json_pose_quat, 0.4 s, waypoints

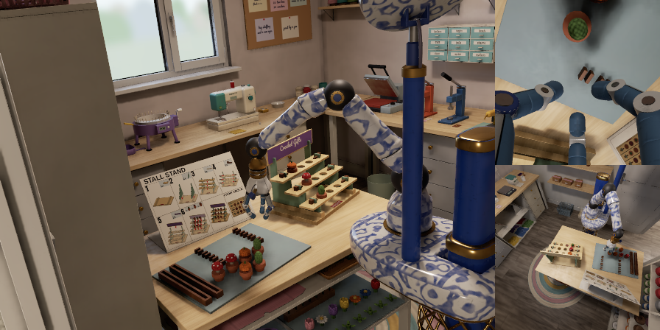R 453 318 947, 7 0 -100, 98 17 7, 34, tips 0 -25 147, 22 12 147, -22 12 147. Base. Camera -786 1147 1661, 79 -51 -33, -57 -82 -10
{"arm": {"position": [0.453, 0.318, 0.947], "rotation": [0.026, 0.645, 0.763, 0.023], "gripper": 0.034, "thumb": [0.000, -0.025, 0.147], "index": [0.022, 0.012, 0.147], "middle": [-0.022, 0.012, 0.147]}, "base": [0.000, 0.000, 0.000]}

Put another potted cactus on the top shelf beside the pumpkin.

{"arm": {"position": [0.418, 0.364, 0.903], "rotation": [0.027, 0.648, 0.760, 0.029], "middle": [-0.021, 0.012, 0.146]}}
